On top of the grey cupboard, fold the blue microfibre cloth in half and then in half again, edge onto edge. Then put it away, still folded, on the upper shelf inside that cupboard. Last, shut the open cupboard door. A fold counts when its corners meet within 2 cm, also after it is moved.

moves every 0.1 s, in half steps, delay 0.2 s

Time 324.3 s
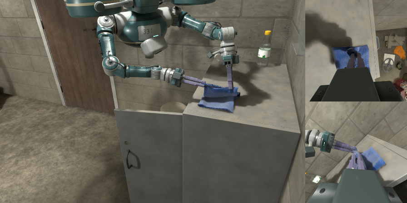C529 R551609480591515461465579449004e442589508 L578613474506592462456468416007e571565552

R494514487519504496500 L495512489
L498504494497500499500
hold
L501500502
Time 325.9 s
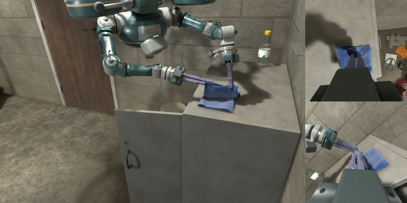C529 R553606485592513463464569437004e443588507 L580611477507593465456471415007e572565553

R520476542462488509500 L515484536506500501500
R521480548464486511500 L517486542506500498500
R523486555464486511500e528476491 L520490547506500498500
R525490558465486512500e531476493 L522492550509500499500
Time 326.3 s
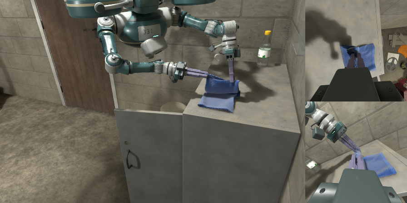C529 R556601493594510467466549419004e445585505 L583608484507594468456474414007e575564557

R525490558465486512500e534476496 L521494548507500500500
R523492555467486513500e532478497 L520494547509500499500
R517494542472488509500e525480497 L516496537
R502496506490498502500 L503494508
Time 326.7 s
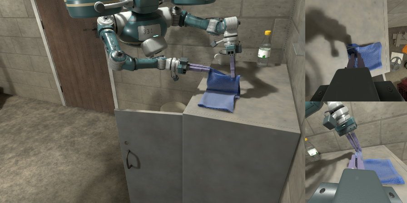C529 R561599504596511473471526408004e451581504 L587606493508596472456478413007e579563563

R487496470507508495500 L489494476498500501500
R475502447522514492500 L481496455496500501500
R475510442529516490500 L480502453494500502500
R477520445534516489500 L481508455493500500500
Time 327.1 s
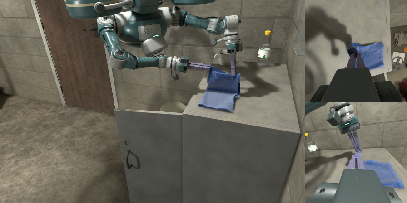C529 R561598504596510473471521407004e453579504 L587605494508596473456479413007e580562564

R478526450535514488500 L483514458491500501500
R480528453536514489500e480520509 L483520458491500501500
R480530458539512490500 L483524461493500500500
R483530461539510490500 L484526463493500500500
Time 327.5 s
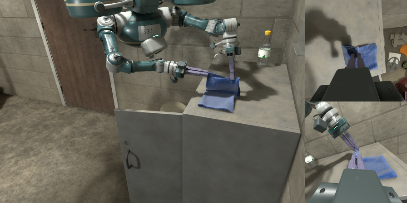C529 R556602494594510466465543417004e447584505 L583607485507595469456475414007e576563558

R483534461539510490500 L485526464493500500500
R484532463538510488500 L486526466493502500500
R485532464538510488500 L486526469494502502500
R484532467539508490500 L488526472494500502500
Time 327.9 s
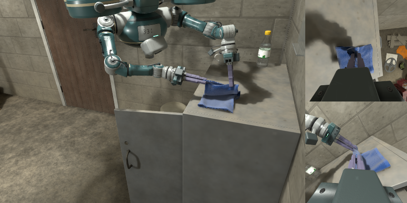C529 R553608486592514463463565433004e444587507 L580612478507593465456471415007e573565554

R487532470538508491500 L489524474494500502500
R487530475535508491500 L490522475493500500500
R490526478530508491500 L492520481
R494516487518506495500 L495512489
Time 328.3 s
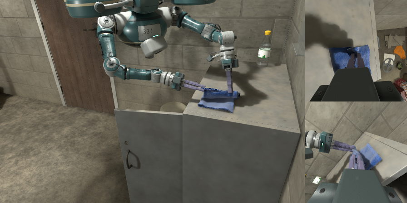C529 R550614480591517461465582454004e442591510 L578617472505592461456468416007e569567551

R498506494509504499500
L501500497
R500500500
L500500500498500501500
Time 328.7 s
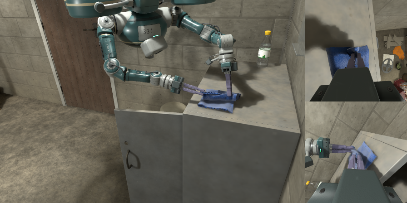C529 R549617477590519460466588465004e442593512 L577619470506592460456467417007e568568550

L500500500
hold
hold
hold
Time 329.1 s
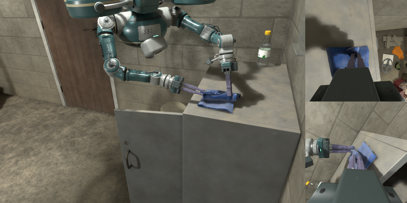C529 R549617477590519460466587465004e442593512 L577619470505591460456466417007e568568550

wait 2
R497506492510500498500 L497504492
R493512483523502494500 L494510487497502499500
R489516476531506493500 L492514481496502501500
R487520477535508491500 L492516481494500502500
R488520479533508492500 L492516481496500501500
R491518484530506491500 L494514485496500501500
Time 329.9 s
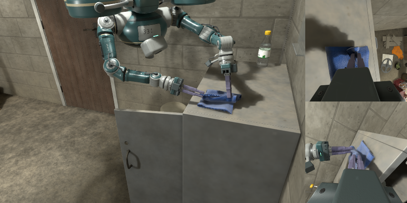C529 R548619475590521462468592476004e442593512 L576621468505591459456465418007e566569548

R494510492518504495500 L496508491497500499500
hold
R498502501502502499500 L500502500
hold
